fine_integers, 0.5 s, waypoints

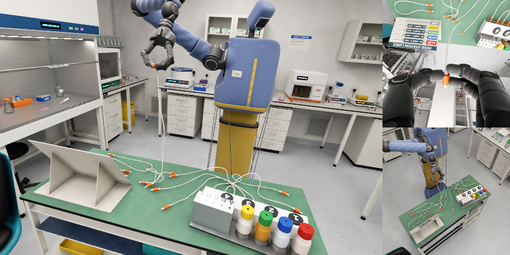R 751 -358 608, 50 -4 -87, -4 100 -7, 5, tips 0 -16 158, 15 9 160, -15 15 160. Base. Camera 1572 50 718, -89 -25 -38, -29 95 6
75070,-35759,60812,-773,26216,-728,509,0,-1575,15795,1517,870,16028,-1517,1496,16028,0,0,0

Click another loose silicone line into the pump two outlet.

75092,-35713,64528,-776,26229,-752,0,0,-457,15179,1517,-138,15420,-1517,486,15515,4,5,2
